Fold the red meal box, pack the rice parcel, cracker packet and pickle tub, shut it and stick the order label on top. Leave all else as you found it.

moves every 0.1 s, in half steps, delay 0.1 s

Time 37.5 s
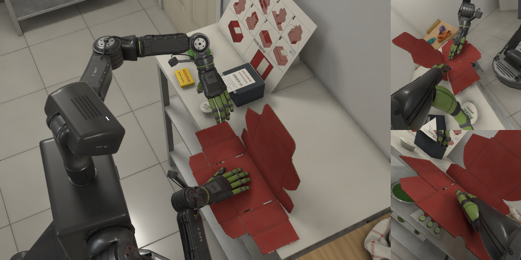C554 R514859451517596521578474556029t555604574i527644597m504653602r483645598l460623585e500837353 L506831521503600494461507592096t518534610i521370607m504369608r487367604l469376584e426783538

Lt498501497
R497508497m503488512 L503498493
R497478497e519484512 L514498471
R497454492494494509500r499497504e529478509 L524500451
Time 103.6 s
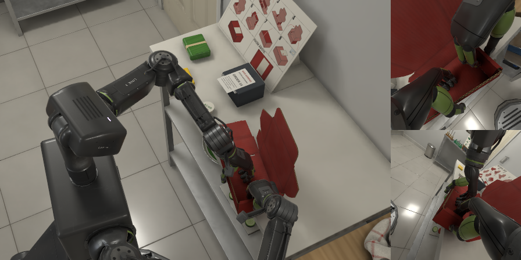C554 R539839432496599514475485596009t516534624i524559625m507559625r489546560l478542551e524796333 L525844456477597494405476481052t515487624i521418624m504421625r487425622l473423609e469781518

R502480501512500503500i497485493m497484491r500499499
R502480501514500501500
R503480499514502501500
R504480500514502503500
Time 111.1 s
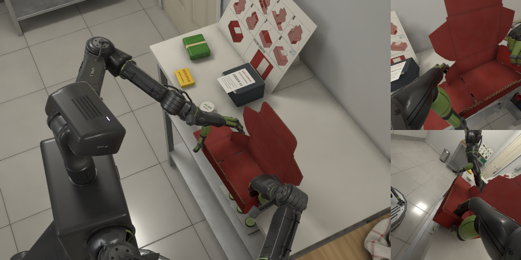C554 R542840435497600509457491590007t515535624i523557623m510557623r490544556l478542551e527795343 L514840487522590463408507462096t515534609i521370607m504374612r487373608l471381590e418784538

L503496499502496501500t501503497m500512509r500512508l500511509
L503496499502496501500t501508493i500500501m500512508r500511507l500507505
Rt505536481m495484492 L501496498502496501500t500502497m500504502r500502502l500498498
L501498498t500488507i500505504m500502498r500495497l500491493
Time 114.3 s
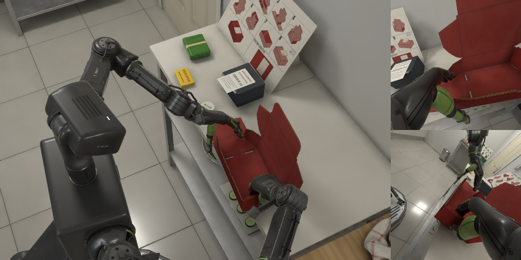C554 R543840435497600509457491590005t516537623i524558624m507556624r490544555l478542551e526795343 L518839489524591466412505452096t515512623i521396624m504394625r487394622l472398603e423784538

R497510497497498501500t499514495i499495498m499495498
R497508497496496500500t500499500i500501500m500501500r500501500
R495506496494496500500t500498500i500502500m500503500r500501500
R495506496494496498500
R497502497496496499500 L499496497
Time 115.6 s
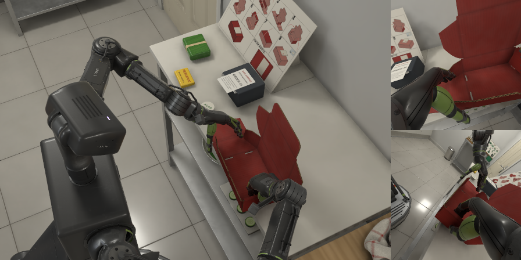C554 R542840435499600503454497589013t516534624i523563625m506561625r490541561l479539558e527793345 L518838489524591466412505452096t515512623i521396624m504394625r487394622l472398603e423784538

Rt500504499i500498500m500498499r500501498l501501498
Rt500502499i500499500m500499500r500500499
Rt500501500i501500500m500500501r500500501l500500499
Ri500501500m499500500 L494486504503500499500
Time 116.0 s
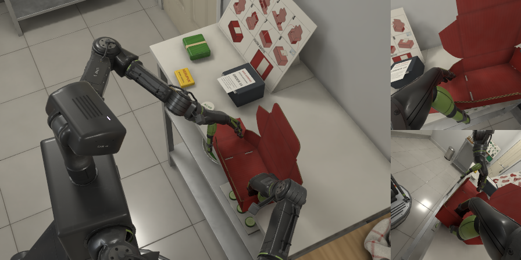C554 R542840435499600503454497589011t516534624i523562625m506559624r490542558l479541554e527794345 L518838489523591466412505452096t515511623i521396624m504394625r487394622l472398603e423784538

R498502499496500499500t500501500i499500500m500500499r500500501 L485454522508504501500
R498502499494500498500t500499500i499501500m500501499l500500501 L480422533512508503500
R497500501493500497500t500497500i500503500m501503500 L485404522514510503500
R497500501493500497500 L496402500516510504500
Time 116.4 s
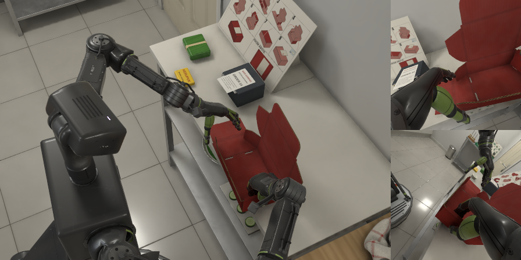C554 R542840435500600501454499589014t516533624i523563625m506560624r490542558l479540554e528793346 L516830494522593470411506455096t515511623i521396624m504394625r487394622l472398603e418780538

R498500499493500495500m500502500 L510406474516510502500
R499498497495500496500r500500499e500498504 L520412454516508502500e564470495
R499498497e502494505 L527416444517508500500e580464489
Ri500499500 L529420438517508500500
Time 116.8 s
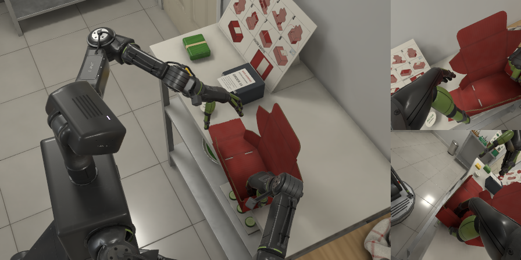C554 R542840435502600496454505589020t516530624i523566625m506563624r490542559l478540555e528792348 L517810490518596480408509462096t515511623i521395624m504394625r487394622l472398603e425774538

L531424437516506502500
L533426438516506502500
Rm500499500 L538426437518506503500
Rt500501499 L543432435520506504500
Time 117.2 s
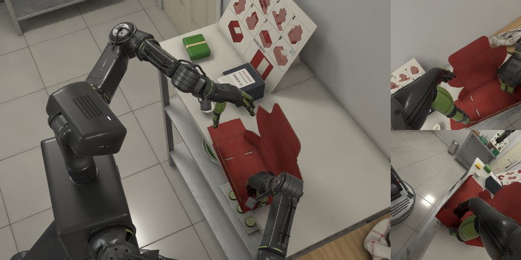C554 R542840435503600496454505588020t516530624i523566625m506563624r490542559l478540555e528791348 L524793478516598491406513469096t515511623i521395624m504394625r487394622l472398603e445765533

L552440434518508503500e585446439
Rt500502499 L563454439514508501500e574456437
R498498499 L577474453508506501500e567478440
Ri500499499 L586496467503506499500e557500449
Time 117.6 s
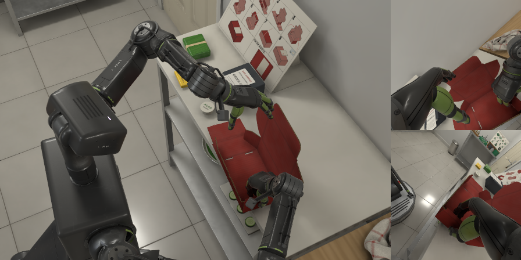C554 R542840435503600496454505588020t516530624i523566625m506563624r490542559l478540555e528791348 L536780465513599503404514475096t515511623i521395624m504394625r487394622l472398603e463754520

L583512481499506497500e543510461
L567528488
Rt500502500 L537546493
L506554496
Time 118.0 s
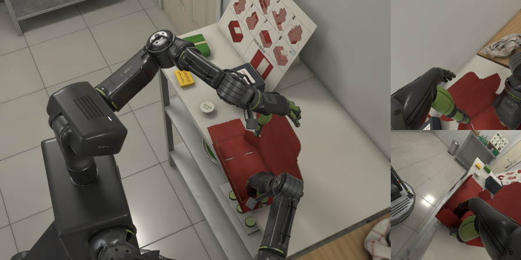C554 R542840435502600496454505588019t516530624i523566625m506563624r490542559l478540555e528791348 L553782459513599504403513479096t515511623i521395624m504394625r487394622l472398603e474754510

L479534494
L461510489
Rt500503500 L454500486
Ri500499501 L454500486
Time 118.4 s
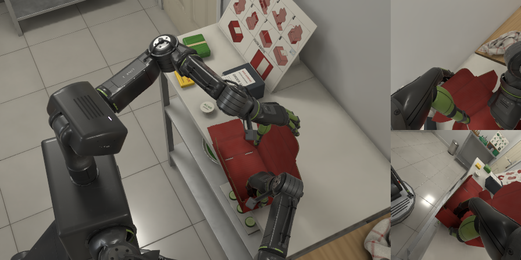C554 R542840435503600496454505588020t516530624i523566625m506563624r490542559l478540555e528791348 L551790458514599504403514479096t515511623i522395624m504394625r487394622l472398603e474759512

L457500485e491492507
L456500487
L456500487
Rt500503499i499499499 L462500487i499500500
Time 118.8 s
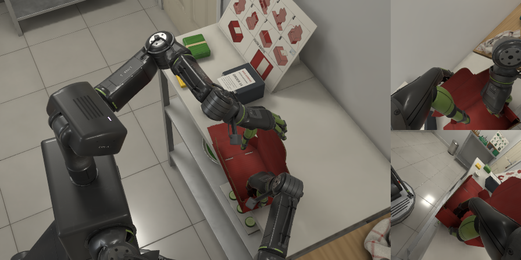C554 R542840435502600496454505588019t516530625i523566626m506563625r490542559l478540555e528791348 L542790455514599504403515479096t515511623i522395624m504394625r487394622l472398603e471757514

L477498493
hold
L498500499
Rt500502499m500499499
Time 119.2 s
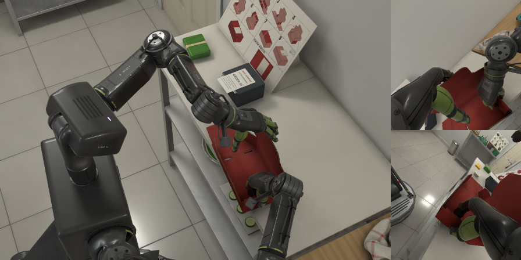C554 R542840435502600496454505588018t516531624i523566625m506563625r490542559l478540555e528791348 L536790453514599504403515479096t515511623i521394624m504394625r487394622l472398603e470757514

Li500502500
hold
R496498499i501499500 L496500500
R494498498 Li500502501
Li500505502
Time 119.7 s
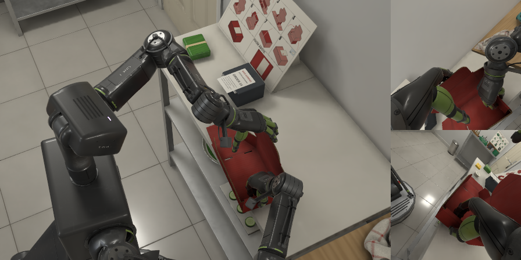C554 R542840435503600496454505588018t516531624i523566625m506563624r490542558l478540555e528791348 L536791453514599504403514479096t515511623i521396624m504394625r487394622l472398603e470757515

Rm500499500 L496498499i500506502
R498498499t500502500
hold
Rt500508498i500496499m500498500r500498507l501499504 Li500502501
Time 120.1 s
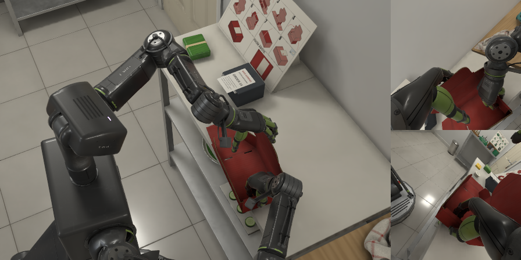C554 R541840435503600496454505588018t516531624i524566625m506563624r490542558l478540555e528791348 L536791453514599504403514479096t515511623i521400626m504394625r487394622l472398603e470757515

R498498499504500501500t501522492i499489497m499492497r500498505l501499502 Li500503501
R499498497505500504500t503534484i498483494m499485493r500500502l500500499
R499500497507500505500t504535483m499486493r500501498l500500498 L496498500
R501498498507502503500t503532484i498487495m500490496l501501498 L492498503i500501500
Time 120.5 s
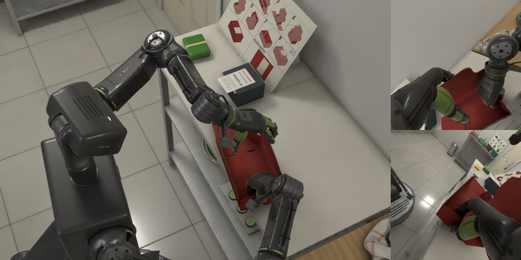C554 R541840435501600498453503588004t517538622i523559623m506554621r490542561l479540556e528791347 L536791453514599504403514479096t515511623i521402626m504394625r487394622l472398603e470757515

R499498497509502506500t502531484i498486495r499501498l501501498 L491498505i500501500
R499498497509500506500r499501498 L491498505
R499498497509500506500t501531484i497484494m499490496r500500498l500500498 L492498503
R500498496507500505500l500500498 L492498503
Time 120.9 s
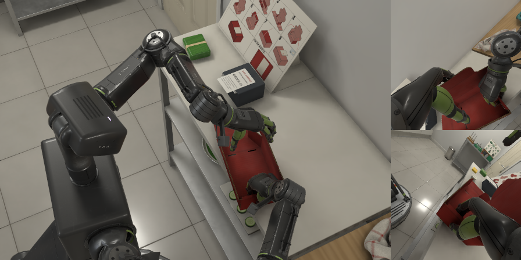C554 R542840435499600504453496588003t518539622i524559624m507555622r490544558l479541554e527793345 L535791454514599504403514479096t515511623i521402626m504394625r487394622l472398603e469757516

R500498496507500505500r500499499
R500498496507502505500
R499500497509502506500r500499499l500501499
R499500497509500506500
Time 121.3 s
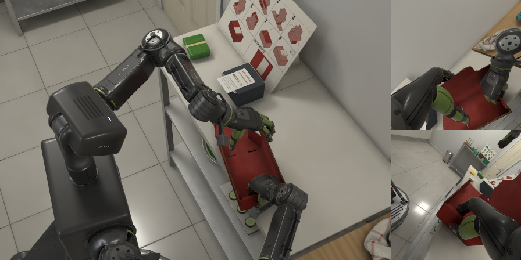C554 R542840434497600508454491588003t517539623i523559624m506555623r490544557l478541552e527795343 L534791455514599504403514479096t515511623i521402626m504394625r487394622l472398603e469757516

Li499502500
hold
Li499503501
Li499505501
R498498499
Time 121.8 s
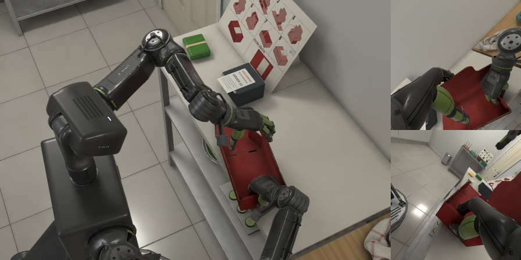C554 R542840434495599511454488588003t517539623i523559624m506555623r490544556l478541551e526796342 L535791455514599504403514479096t515511623i521401626m504394625r487394622l472398603e469757516

Li500503500
hold
hold
Rt500531484 Li499503501
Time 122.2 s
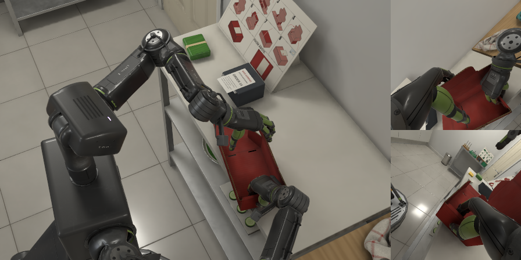C554 R542840434495599511454488588003t517539623i523559624m506555623r490544556l478541551e526796342 L535791455514599504403514479096t515511623i521403626m504394625r487394622l472398603e469757516

hold
Li499504501
Li500505501
hold
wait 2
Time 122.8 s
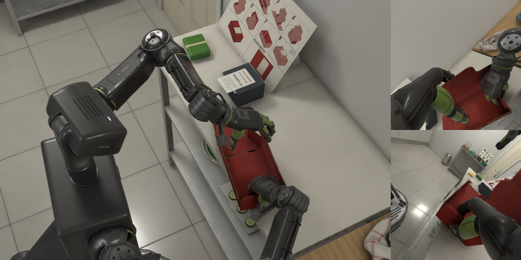C554 R542840434495599511454488588003t517539623i523559624m506555623r490544556l478541551e526796342 L535791455514599504403514479096t515511623i521405627m504394625r487394622l472398603e469757516

hold
Li500502501
R498502499497502501500t498525488i498487495m499493497 L500498500
R497510501494502498500t497521491i499489496m500495498 L508498501i500501500
R497516501493502497500t497518492i499491496m500496498 L514498503i500500499
R496522499491502496500t496516493i499492497m500497499 L516498504i500498499
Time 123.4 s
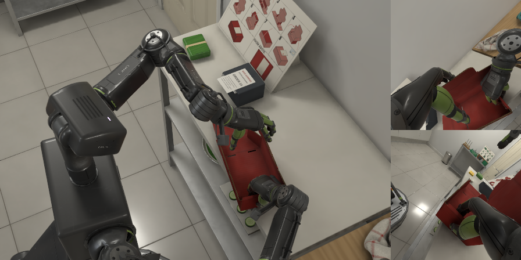C554 R542840434496600509454491588003t517539623i523559625m506555623r490544556l478541551e526796343 L535791455514599504403514479096t515511623i521406627m504394625r487394622l472398603e469758516

R496530499491502496500t496515494i499493497m500498499 L516498504i500497499
R496536499488502497500t501514495i499493498m500496499 L516498504i500500501
R494538498490500498500t500514495i499494498m500497499 L514498503
Rt500513496 Li500501500
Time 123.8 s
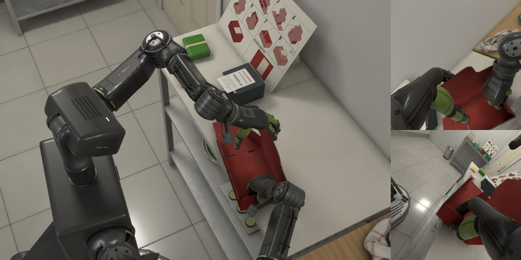C554 R542841434500600503455497589004t517538622i524559624m506556623r490543555l478542551e527794345 L539790455514599504403514479096t515511623i520402626m504394625r487394622l472398603e470758515

Li500500499
Ri499495498 Li501498499
R496532494497500503500t499513495
Li500501501
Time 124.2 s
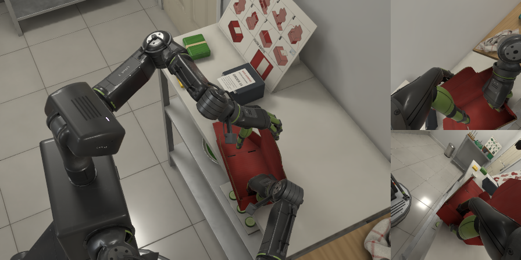C554 R542841435501600502455499589004t518537623i523559624m506555623r490543554l478542551e527794345 L540790456514599504403514479096t515511623i521402626m504394625r487394622l472398603e470758515

Ri499495499m500498499
L503496503i500501500
hold
Li500499499
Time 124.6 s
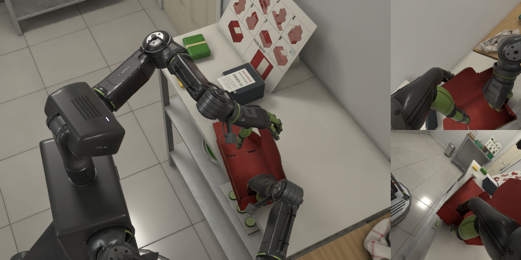C554 R542841435502600502455499589004t518537623i523559624m506555623r490543553l478542551e527794345 L540790456514599504403514479096t515511623i521402627m504394625r487394622l472398603e470758515

hold
L500500500i499501501
Rt499511497i500496499m499499500 Li499503501
Rt498507498i500498499m500501500 Li500498500
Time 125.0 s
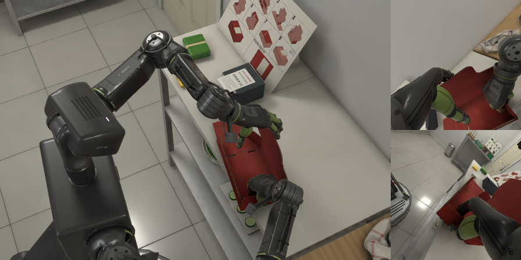C554 R542841435502600502455499589004t518537623i523559624m506555623r490543553l478542551e527794345 L540790456514599504403514479096t515511623i521401626m504394625r487394622l472398603e470758515

R496534494t498505499i500499500m500502501 Li500496499
Rt498503499i499500500m500502501 Li501495498
Rt498503499i500501500m500502501r500500504 Li500497499
R496534494t498502499m500502501l501500501 Li500498499
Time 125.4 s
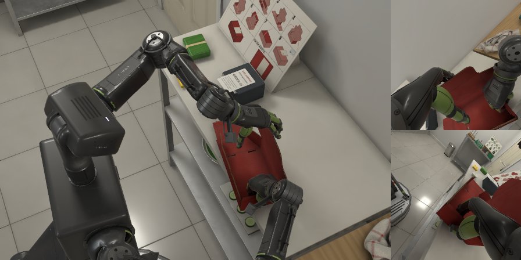C554 R542842435502600502455499589007t518536624i523559625m506557623r490543553l478542551e527794345 L540790456514599504403514479096t515511623i521398625m504394625r487394622l472398603e470758515

Rt498502500r500499506l501499502
Rt498502500i500501501r500499507l501499503 Li500496498
Rt498502500 Li501495498
Rm500501500r500499508l501499502 Li501494498
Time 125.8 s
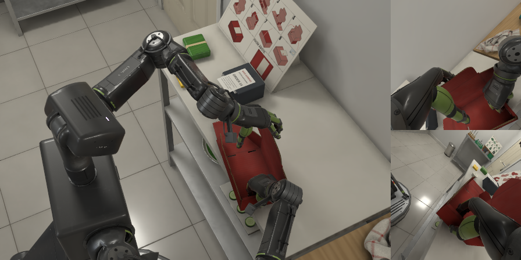C554 R542842435503600502455499589010t517534624i523560625m506559624r490542553l478541553e527794345 L540790456514599504403514479096t515511623i521399626m504394625r487394622l472398603e470758515

Rl500500502 Li501494498
Rt499502499r500499508l500500502
Li500496498
Rr500499508 Li500498499
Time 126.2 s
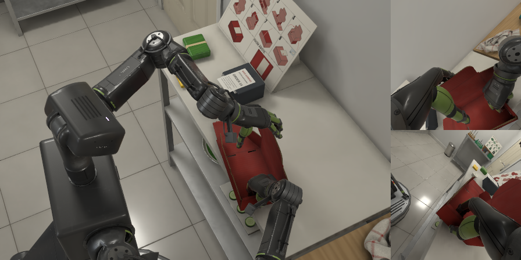C554 R542842435503600502455499589011t517534624i523561625m506560624r490542554l478540555e527794345 L540790456514599504403514479096t515511623i521394624m504394625r487394622l472398603e470758515

hold
Li500498499
hold
hold
Rr500499509
hold
hold
hold
hold
hold
Rl501499501 Li500496498
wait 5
Li500495498
hold
hold
Li501497499
hold
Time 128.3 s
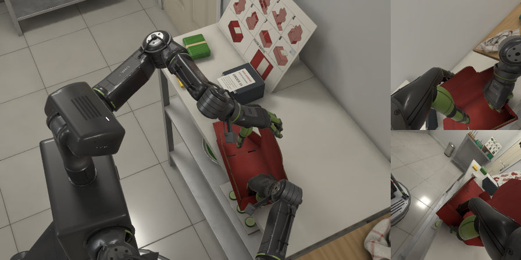C554 R542842435503600502455499589011t517534624i523561625m506560624r490542554l479539557e527794345 L540790456514599504403514479096t515511623i521393624m504394625r487394622l472398603e470758515

Li501500500
Li500503501
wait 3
Li499501501
hold
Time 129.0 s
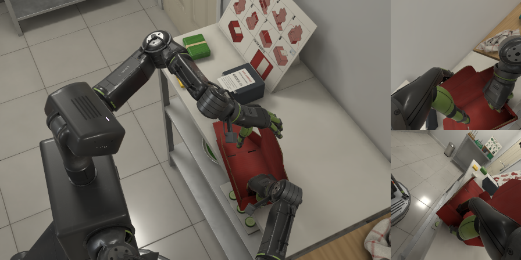C554 R542842435503600502455499589011t517534624i523561625m506560624r490542554l479539557e527794345 L540790456514599504403514479096t515511623i521394624m504394625r487394622l472398603e470758515

hold
Li500501500
hold
hold
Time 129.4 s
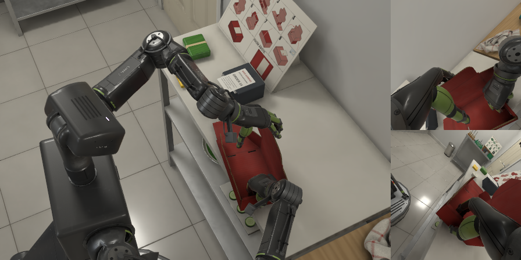C554 R542842435503600502455499589011t517534624i523561625m506560624r490542554l479539557e527794345 L540790456514599504403514479096t515511623i520398625m504394625r487394622l472398603e470758515

Li501497499
Li501495498
Li501494498
hold
Li500495498
Li500496498
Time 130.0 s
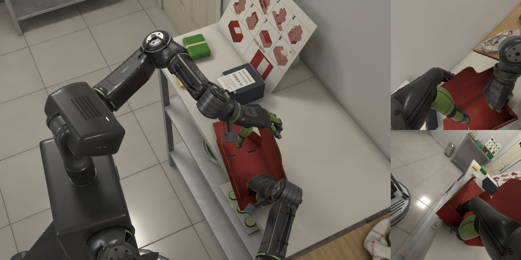C554 R542842435503600502455499589011t517534624i523561625m506560624r490542554l479539557e527794345 L540790456514599504403514479096t515511623i521396625m504394625r487394622l472398603e470758515

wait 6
Li501496498
hold
hold
hold
hold
hold
Li500495498
hold
hold
hold
Li500498499
hold
Li499499499
hold
Li500498499
hold
hold
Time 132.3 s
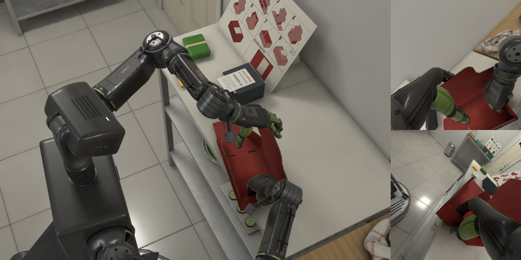C554 R542842435503600502455499589011t517533624i523561625m506560624r490542554l479539557e527794345 L540790456514599504403514479096t515511623i521395625m504394625r487394622l472398603e470758515

hold
hold
Li501495498
hold
Li501495497
hold
Li500495497
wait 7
Li500495497
hold
hold
Li501496498
Li501500500
Li500502501
hold
Li500501500
hold
hold
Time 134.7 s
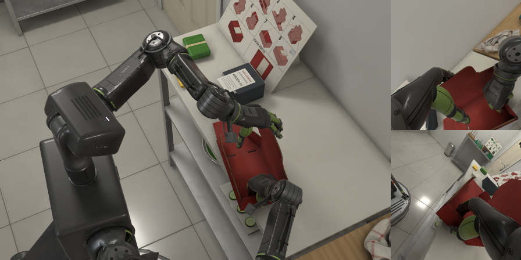C554 R542842435503600502455499589011t517533624i523561625m506560624r490542554l479539557e527794345 L540790456514599504403514479096t515511623i521395624m504394625r487394622l472398603e470758515

hold
hold
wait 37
R495522491t499505499i500499499m500499500 L502492501499500502500t500505498i500492496m500492496r500492496l500491494
R495514491t500517494i499493497m500493497r500499508l500501499 L504486501t500514493i500482488m500481487r500480488l499481485
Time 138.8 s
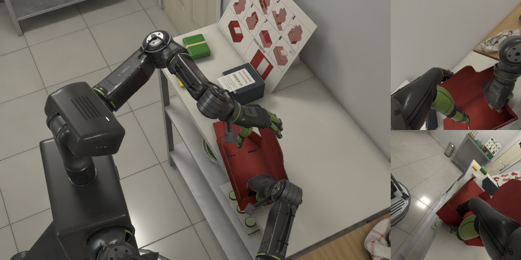C554 R542842435503600502455499589011t517534624i523561625m506560624r490542554l479539557e527794345 L540790456514599504403514479096t515511623i521395624m504394625r487394622l472398603e470758515

R495506491t502529487i498487495m499487494r500500505l500501498 L502484501t503523485i500478485m500478484r500477484l497479481
R495502491t504535482i498485494m499486493r500500503 L499484502499500502500t500519486i500486489
R494500493i498485493r500501501l501501498 L499482504t499512490i500491493m500492494
R493500495499498504500i498484493m499488494l501501498 L497482503499500502500t498506494
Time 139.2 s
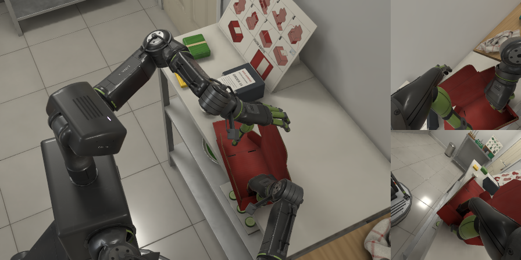C554 R542841434502600501455500589004t516538623i523558624m506555623r490542556l478540555e527794345 L541787457512599503403513479096t517530613i521374610m504373610r487372607l470377586e470757515

R493502495t504534482i497484493r499500500 L495482502r500499499
R493502495499498502500l500500498 L496484505499500502500t500500499
R496500494499498502500l500500498 L495484507499498502500e496488500
R498500495499496502500 L494484509497498501500
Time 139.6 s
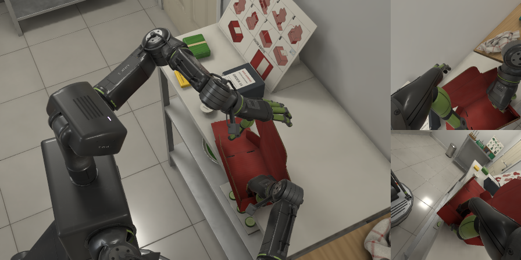C554 R541842433501600500454500589003t516538623i522558624m504554622r490543555l478541553e527794344 L540784458511599502403511479096t515536606i521370607m504370609r487369605l469375584e469755515

R498500495 L494486509497498501500
R497500497 L494488509497498501500
R497500497 L493486506497496501500
L493486506497496501500
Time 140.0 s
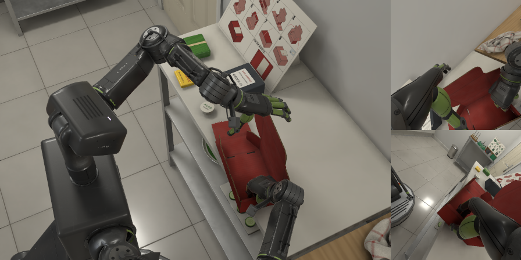C554 R541842433501600500452500588003t516538623i522558624m503554622r489543555l478541552e527794344 L539781460510600501403510477096t515536606i521370607m504370609r487369605l469375584e468754516

L494492504
Rt503533482i499483493l500501499
hold
hold
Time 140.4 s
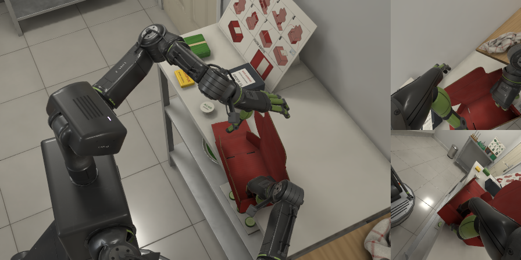C554 R541842433501600500452500588003t516538623i522558624m503554622r489543555l478541552e527794344 L539780461509600500404509475096t515536606i521370607m504370609r487369605l469375584e467753516

hold
hold
L497498497
R498500499501498503500
hold
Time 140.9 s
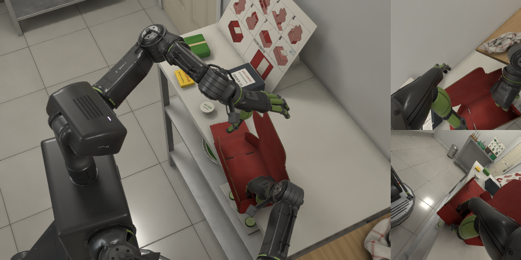C554 R541842433501600500452501588003t516538623i524558624m503554622r489543555l478542551e527794344 L539780460509600500403509475096t515536606i521370607m504370609r487369605l469375584e467753516

hold
R497500501500496500500 L463500522496492500500
R497500501500492500500 L430502546489484500500
R497500503500490500500 L420502561487482501500
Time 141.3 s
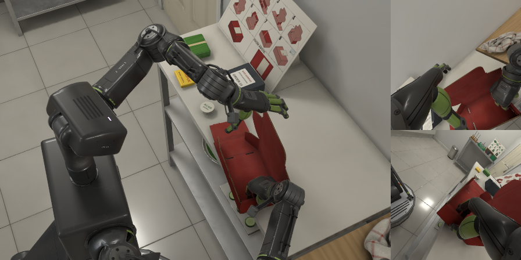C554 R541842432500600500451500587003t516538623i524558624m503554622r489543555l478542551e527794345 L538780461509600499404509475096t515536606i521370607m504370609r487369604l469375584e465754518

R497500503499488502500t501534482i496482492 L426504567487486501500e420518554
R497500501501488503500 L438510574487492499500e407526556
R499500502502488501500 L451518580487500499500e398536552
R499500502500490500500 L461528581487508501500
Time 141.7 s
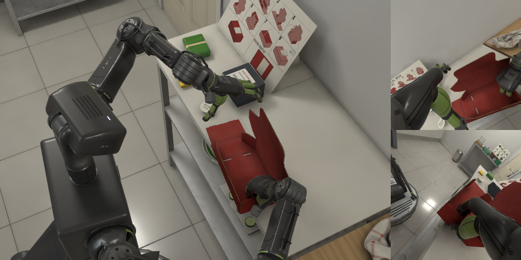C554 R541842433500600500444500583003t516538623i522559624m503554622r489543555l478542551e527794347 L520781476511599490407506463096t515536606i521370607m504370609r487369604l469375584e447758531

R499498502500490500500 L466538581485512500500
R499498502500488500500 L469548578485514500500
R500498500500488500500e503492514 L473556573487514501500
R498498499500490500500t500533483 L481564564487512499500
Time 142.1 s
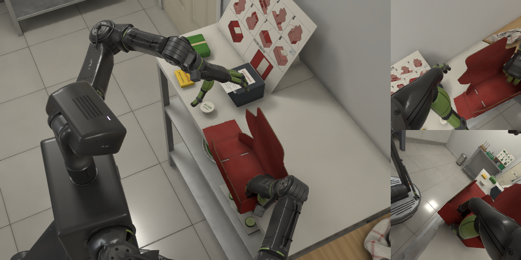C554 R541842433500600500438500578003t516538623i521559624m503554622r489543555l478542551e528794349 L513790494509597478405502470096t515536606i521370607m504370609r487369604l469375584e424768538

R501498498502490501500 L487572555487510499500
L496578548487508499500
L503582540490506498500
L508586529493506497500
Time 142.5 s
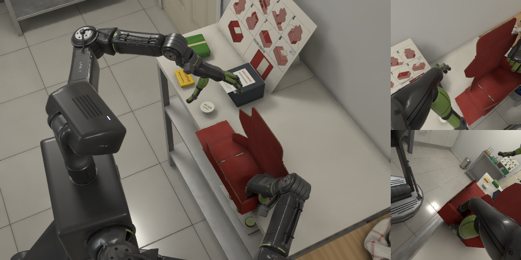C554 R541842433500600500433500574003t516538623i521559624m503554622r489543556l478542551e528793351 L510806506507594467402499478096t515536606i521370607m504370609r487369604l469375584e410774539

R498498499500500500500 L511588522493504497500
L515590512494504498500
L514584501496504499500
Rt499533482 L508552497
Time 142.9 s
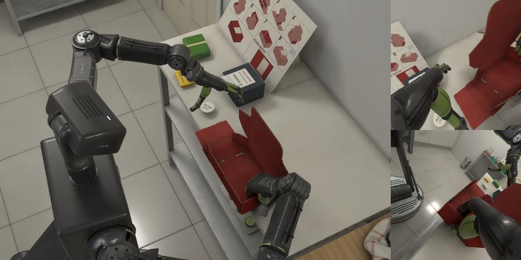C554 R541842434500600500433500574003t516538623i521559624m503554622r489543556l478542551e528793351 L513825512507592461402500482096t515536606i521370607m504370609r487369604l469375584e410778538

hold
L499498497
hold
hold
